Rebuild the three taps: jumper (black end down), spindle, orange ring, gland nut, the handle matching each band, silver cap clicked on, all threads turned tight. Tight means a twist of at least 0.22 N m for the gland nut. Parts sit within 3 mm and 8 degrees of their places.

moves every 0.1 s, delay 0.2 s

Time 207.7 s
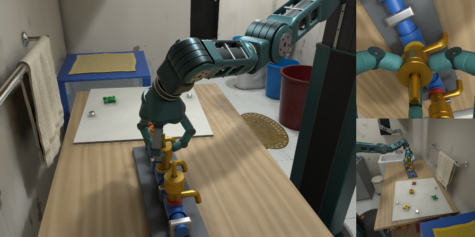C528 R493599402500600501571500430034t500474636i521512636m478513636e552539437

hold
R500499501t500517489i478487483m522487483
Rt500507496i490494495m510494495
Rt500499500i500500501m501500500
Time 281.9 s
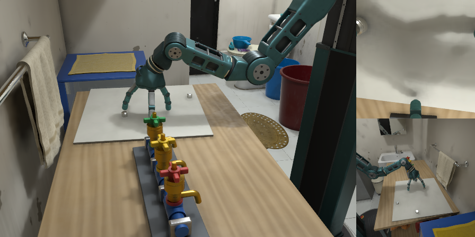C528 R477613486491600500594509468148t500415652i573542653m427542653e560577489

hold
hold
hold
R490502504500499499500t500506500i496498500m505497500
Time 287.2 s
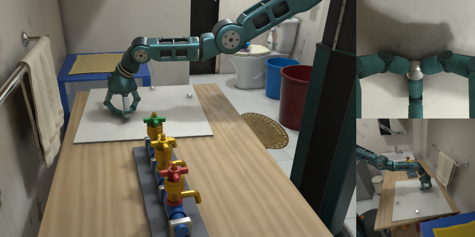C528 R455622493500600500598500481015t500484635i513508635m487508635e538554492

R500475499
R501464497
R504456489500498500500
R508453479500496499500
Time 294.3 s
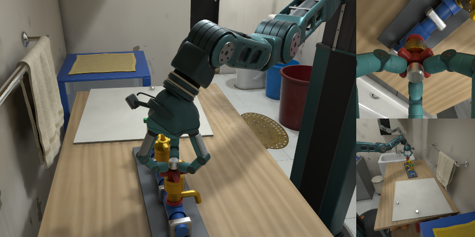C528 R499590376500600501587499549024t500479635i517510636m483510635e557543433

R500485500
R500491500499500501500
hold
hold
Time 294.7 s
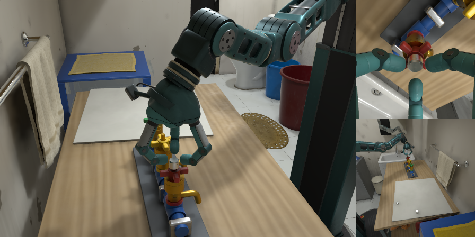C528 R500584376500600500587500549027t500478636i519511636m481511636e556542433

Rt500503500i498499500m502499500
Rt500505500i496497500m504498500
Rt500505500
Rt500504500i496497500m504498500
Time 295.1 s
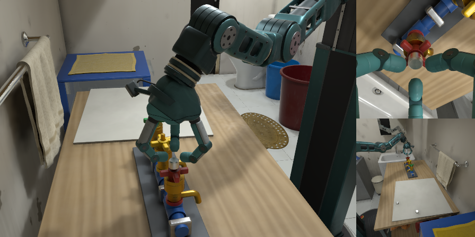C528 R500584376499600500587500549025t500479636i518511637m482510636e557543433

Rt500504500i496497500m504498500
Ri496497500m504498500
Rt500504500i495497500m504498500
Rt500504500i495497500m504498500
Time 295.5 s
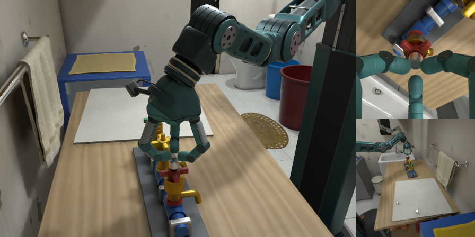C528 R500584376499600500587500549014t500485636i513508637m486508636e557542433

Rt500504500i495497500m504498500
Rt500504500i495497500m504498500
Rt500504500i496497500m504498500
Rt500505500m504497500
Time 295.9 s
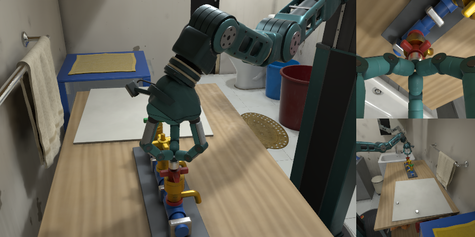C528 R500584376499600500587500549003t500490636i508504637m491505636e557542433

Rt500501499i498499498m501499499
Rt500503498i495497496m504498497
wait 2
R499504500500500499500i495497497
R499508500
R499510500
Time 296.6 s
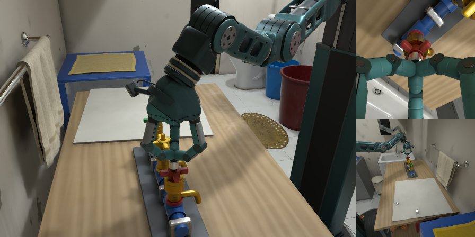C528 R500584376499600500587500549000t500492637i506504637m493504637e557542433

R500510500
R500514500
R500517499
R500518499t500502499
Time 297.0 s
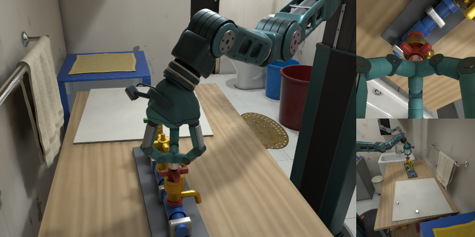C528 R499586376499600499587501549000t500492636i506503637m493504636e556542433

R500517499i496498498
hold
Rt500501500
R500515499t500507496i489494493m510494494
R500506499t500516488i478487479m521488480
R500496499t500524478i470483462m529483464
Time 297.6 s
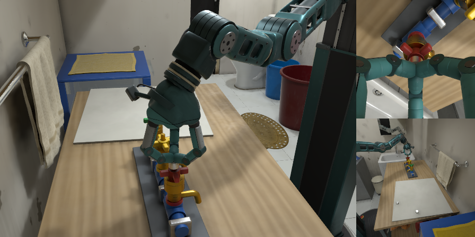C528 R499586376499600499587501549000t500492635i506503635m493504635e556542433

R500487499t500524477i469482460m530483462
R500479499
R501483501t500524476
Ri469482459
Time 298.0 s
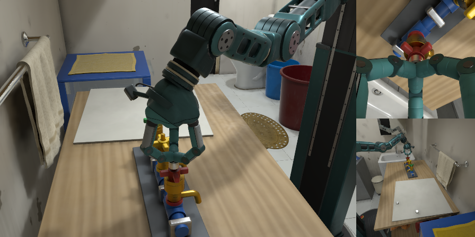C528 R499583375500600500587499549000t500494635i505503636m494503636e556540433

Rt500522477i471483461m528484463
Rt500519480i473485467m526485469
Rt500516484i477487474m522487475
Rt500512487i481489479m518489480
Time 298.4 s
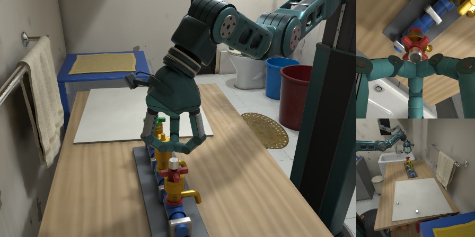C528 R499580375500600500587500549000t500494636i505503636m494503636e556540433

R501501501t500509489i484491482m515491483
R500503501t500497495i497498492m503498492
R500506500t500484501i512507500m489507500
R499507500t500479503i518511502m483510502
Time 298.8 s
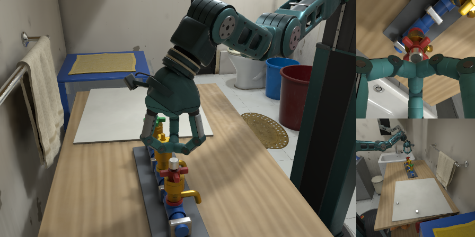C528 R500581376500600500587500549000t500494635i505503635m494504635e556540433

R500507500t500484504
R500506500t500493501i510506502m491505502
R500507500t500499500i503502501m498501501
R500509500t500501500i500500501
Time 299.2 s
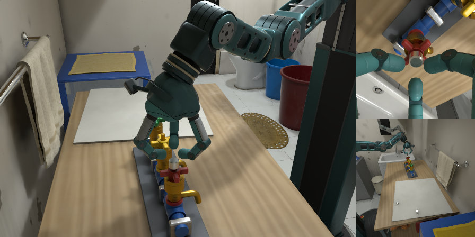C528 R499583375500600500587500549031t500475636i520511636m480511635e556541433

R500511500t500496500i497498500m503498500
R500512500t500501500m503498500
R500509500t500505500i496498499m503498500
Rt500505500i496498500m503498500
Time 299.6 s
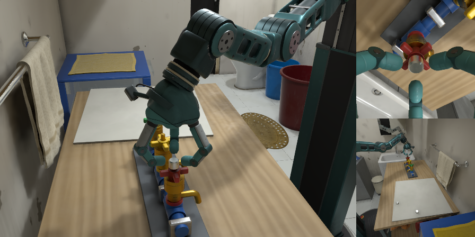C528 R499587375500600500587500549035t500472636i522512637m479512636e556543433

R500500500t500504500i496498500m504498500
R500498500t500503500i496498500m504498500
R500497500t500504500i496497500m504498500
Rt500504500i496497500m504498500
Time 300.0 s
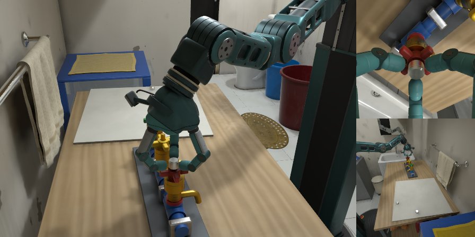C528 R499589375500600500587500549026t500477636i518510637m483510636e557543433

Rt500504500i496497500m504498500
Rt500504500i500500499m500500499
Rt500504500m499500499
Rt500500499i498499499m502499499
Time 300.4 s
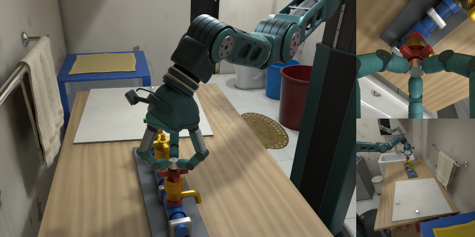C528 R499588375500600500587500549018t500482636i515509638m486508637e557543433

Rt500504497i490495495m509495495
R500498500t500508493i484491489m515491489
R500496500t500511492i482490486m518490486
hold
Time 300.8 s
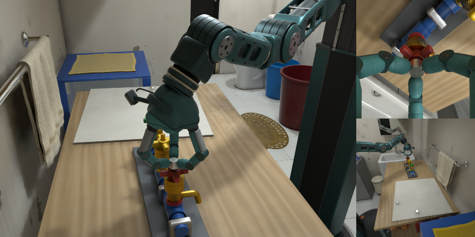C528 R499588375500600500587500549016t500484636i514508637m486508637e557543433

hold
Rt500510493m516491487
R500499500t500505497i492495494m508495494
R500500500t500500499i499500500m501500500
Rt500499500i501500500m499500500
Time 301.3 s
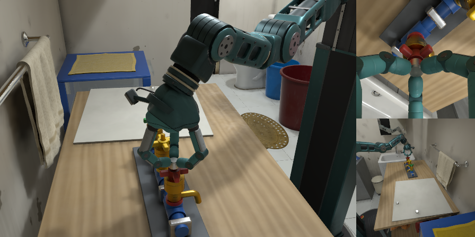C528 R499588375500600500587499549014t500485635i514508637m487508636e557543433

Rt500498500i502501500m498501500
Rt500497500i502501499m498501499
Rt500496500i503501499m497502499
Rt500495501i504502500m496503500
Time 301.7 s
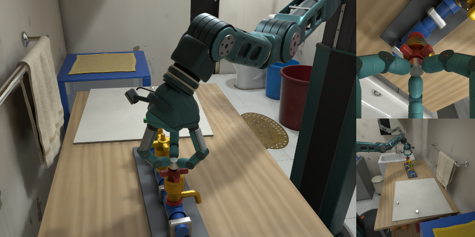C528 R499588375500600500587500549019t500483635i516509637m485509637e557543433

R500499500t500498501i502501500m498501500
R500494500t500496501i503502500m496502500
R500486502
R501478508500501500500
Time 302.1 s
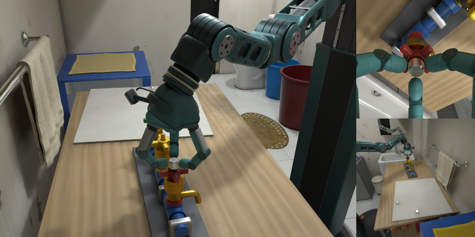C528 R499587375500600500587500549026t500479636i519511637m482511636e556542433

R501474518500504500500
R502482535500508500500
R503494549500510500500
R504505556500512500500
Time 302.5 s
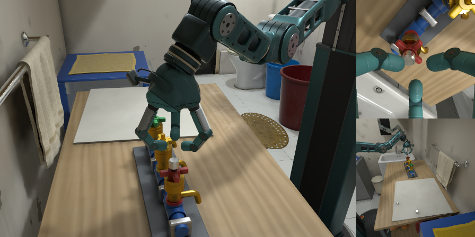C528 R500579380500600500589500546031t500477636i520512637m479512636e556544434

R504511557501512499500
R505514556501512499500
R504514556501512499500
R504514556501512499500
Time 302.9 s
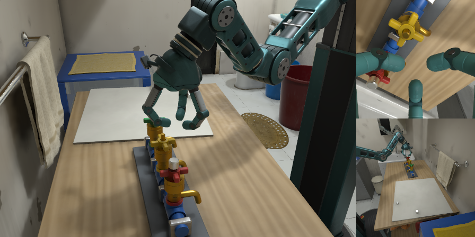C528 R501580403500600499595501531031t500477636i520512637m479512636e557560444

R504514557501512499500
R504515557501512500500
R504514556501513500500
R504514555501513500500
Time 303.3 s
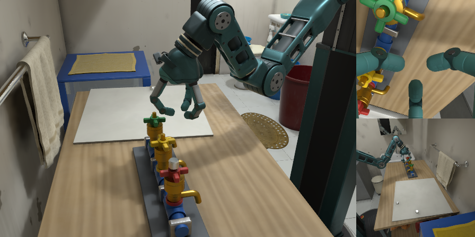C528 R503587428500600499599500512031t500477636i520512637m479512636e559576459

R504514555501512499500
R504514556501512499500
R504513556500512500500
R504514555500512500500
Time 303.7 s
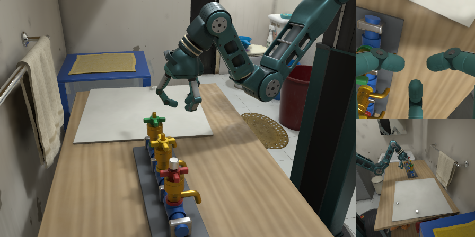C528 R505592451500600500600500494031t500477636i520512637m479512636e562584471

R504514555501512499500
R504513555501512499500
R504513555501512500500
R504514555500512500500
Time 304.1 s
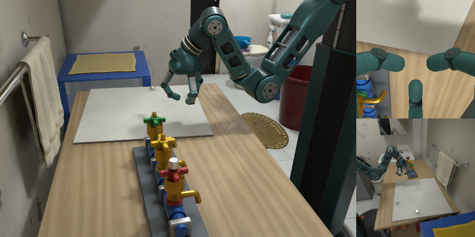C528 R507598474500600500597500477031t500477636i520512637m479512636e566590483

R504514555500512500500
R504513556501512500500
R504513556501512500500
R504513555501512500500
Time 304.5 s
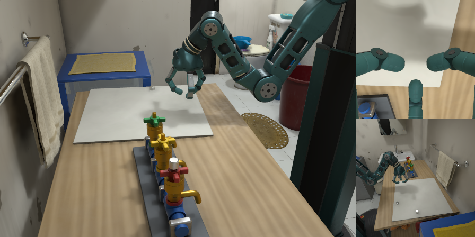C528 R508603494500600499593499463031t500477636i520512637m479512636e569593491

R504514555501512500500
R504513554501511500500
R504512552500511500500
R503510542500509500500
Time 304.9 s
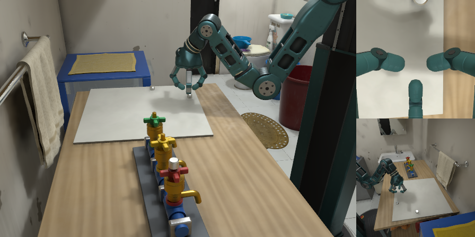C528 R510609517500600500585500447031t500477636i520512637m479512636e573595500

R502507530501507500500
R501504515
R501501505
hold
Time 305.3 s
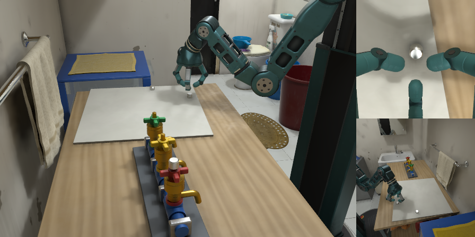C528 R511612533500600499578499438031t500477636i520512637m479512636e574595506

hold
hold
hold
R500511499500501501500
R500522499t500504500i497498500m502499500
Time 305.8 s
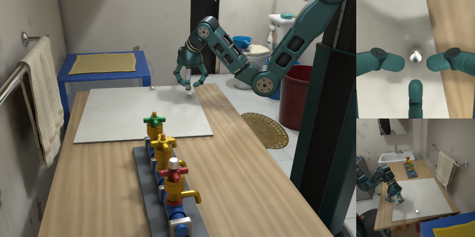C528 R511612533500600500578500438031t500477636i520512637m479512636e575595507

R501525499t500506500i495497500m504498500
R500520500
R500511500t500504500i495497499m504498500
R500505500t500503500i495497499m504498500
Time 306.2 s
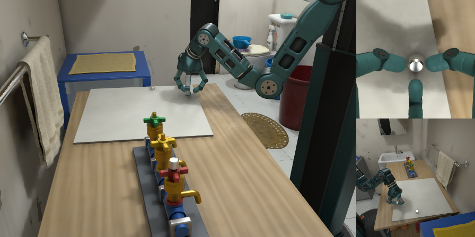C528 R511620533500600500578500437024t500481636i517510637m481511636e579597505

Rt500503500i495497500m504498500
Rt500499500i499500500m501500500
Rt500503497i494497496m506497496
Rt500508494i488493490m512493491
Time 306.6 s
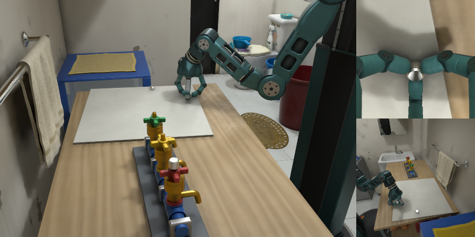C528 R511622533499600500578500437017t500484637i514508637m484509637e580597505

R500499500t500512491i484491486m516491487
R500493500t500511493
R500485498i485491488
R498477490500498500500m515491489
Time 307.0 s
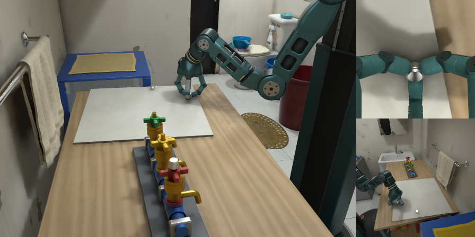C528 R511622533500600500578500437015t500484635i513507636m486508635e580597505

R497472479500495500500
R495473465500492500500
R494477454500490499500
R492482447500489499500
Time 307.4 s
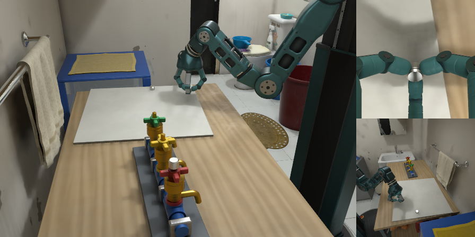C528 R511614529499600500580501439015t500484635i513507636m486508636e576596505

R492484446500488500500
R493486445499488500500
R493485446499488500500
R492485446499488500500
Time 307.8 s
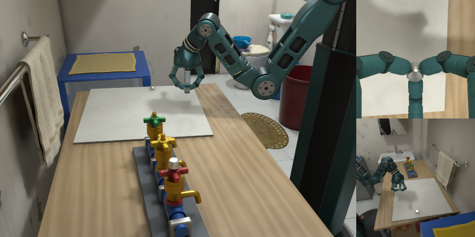C528 R508606509500600501588501452015t500484635i513507636m486508636e571594498

R492485446500488500500
R492486446500488500500
R493486446499488500500
R492485446499488500500
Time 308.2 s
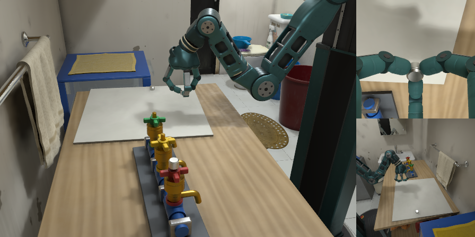C528 R505599486499600500595501468015t500484635i513507636m486508636e566591488

R492485446499488500500
R492486446500488500500
R493486446500488500500
R493485446499488500500
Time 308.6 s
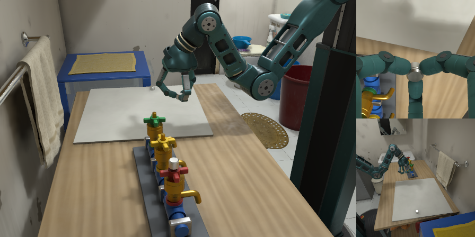C528 R501593461500600500599500487015t500484635i513507636m486508636e559583474

R492485445499488500500
R492485446499488500500
R492485446499488500500
R493485446499488501500
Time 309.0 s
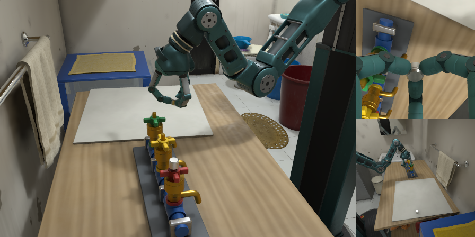C528 R498587439500600500600500504015t500484635i513507636m486508636e555574462

R493486446499488501500
R493489447500488500500
R493494449500489500500
R494503462499492501500
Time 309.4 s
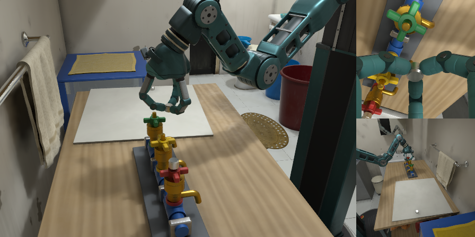C528 R495582419500600500598500519015t500484635i513507636m486508636e553566453

R496511477499495501500
R498510490
hold
hold
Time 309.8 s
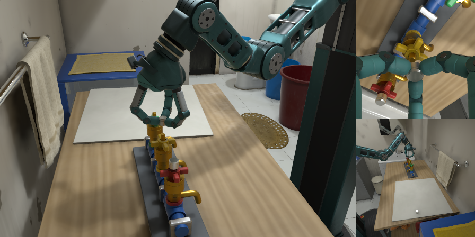C528 R493583402500600500595500531015t500484635i513507636m486508636e553558446

hold
R500504502t500513491i482488484m518489485
R500508503t500521483i474484471m526484472
R500510502t500523479i471482465m529482466
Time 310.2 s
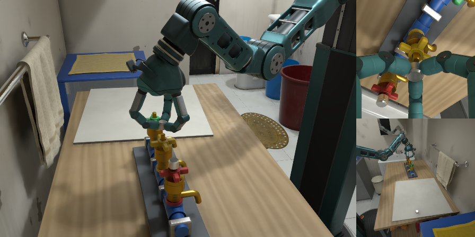C528 R493583402500600500595500531015t500484635i513507636m486508636e553558446

R499509501i471482465m529482466
R500510500i471482465m529482466
R500511500i471482465m529482466
R500513500t500523480i471482465
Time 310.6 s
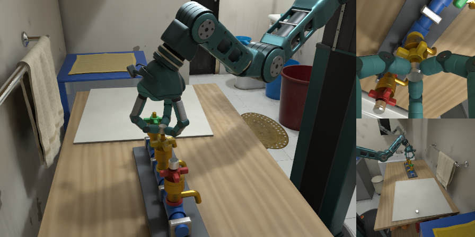C528 R493586403500600500595500531015t500485635i513507635m485508635e554560447

R499515500
R500512501
R500516501500500499500
R500517501
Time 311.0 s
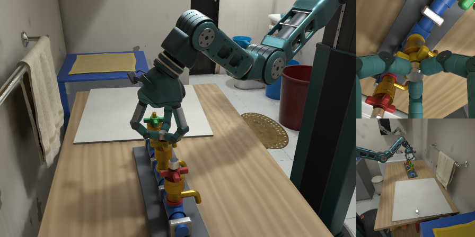C528 R493590403499600499595501531015t500485635i513507635m485508635e554561447

Rt500524479m530483467
hold
hold
R499507501
R499499501
